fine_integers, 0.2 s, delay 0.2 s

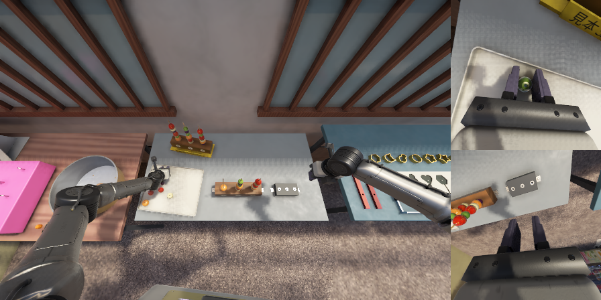R 436 -355 318, 0 0 -100, 0 -100 0, 24. L 485 414 27, 62 9 -78, 15 -99 0, 25. Base. Head 6 64. Camera 221 6 941, 43 4 -90, 10 -99 0
43582,-35458,31810,-31415,-8,-9,2415,48514,41401,2700,-29089,-2233,-10232,2522,0,0,0,1009,11221

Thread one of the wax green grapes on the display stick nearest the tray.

43598,-35450,31795,-31410,-12,-38,2415,48415,41068,5568,-29092,-2229,-10226,1997,1,-9,0,1025,11216
